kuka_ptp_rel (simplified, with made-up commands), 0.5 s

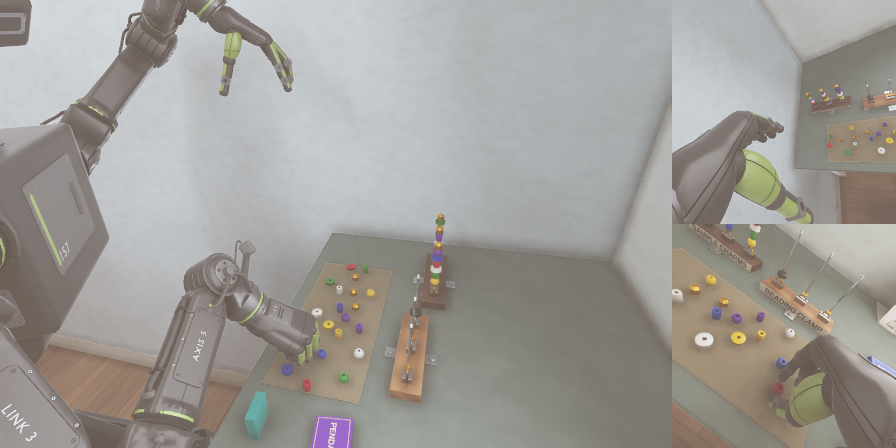R joints 36 35 -54 127 16 -99 83, 430 -121 21, 5 17 -98, 94 -34 -1, 10, tips 15 29 124, 15 64 125, 6 44 74, -9 40 66, -22 39 59. L joints 137 39 -89 101 -81 96 -118, 425 141 438, 0 0 -100, -100 0 0, 96, tips 15 12 123, 21 -106 124, 4 -106 125, -13 -107 122, -28 -104 102. Torso joints 372. Base. Camera 393 -632 544, 19 86 -47, 97 -24 -4

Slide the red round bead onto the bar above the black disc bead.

R: PTP_REL {A1 -0.45, A2 0.22, A3 -0.17, A4 -0.41, A5 -0.39, A6 0.83, A7 0.02}
R: GRIP(3.3)
R: SET_thumb({thumb_x 0.2, thumb_y 1.7, thumb_z -0.7})
R: SET_index({index_x -0.2, index_y -2.2, index_z -0.7})
R: SET_middle({middle_x 0.1, middle_y 0.0, middle_z -2.1})
R: SET_ring({ring_x -0.9, ring_y 0.0, ring_z -2.1})
R: SET_little({little_x 0.9, little_y 0.1, little_z -1.0})
